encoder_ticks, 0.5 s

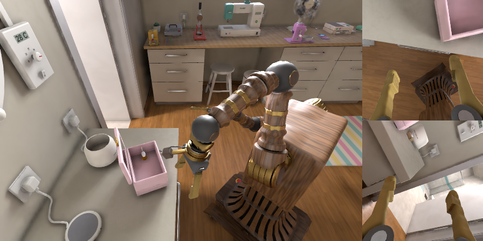R joints 45 -1 126 117 12 55 155, 434 184 43, 58 81 -6, 54 -33 78, 100. L joints 166 -22 -77 125 25 -60 -16, 190 487 122, 10 24 -97, 93 -37 1, 100. Torso joints 92. Camera -42 717 654, 55 -51 -65, -69 -72 -2
2558,2035,3485,3377,2182,2678,3817,100,3937,1802,1176,3465,2329,1367,1868,100,92

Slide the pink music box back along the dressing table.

done
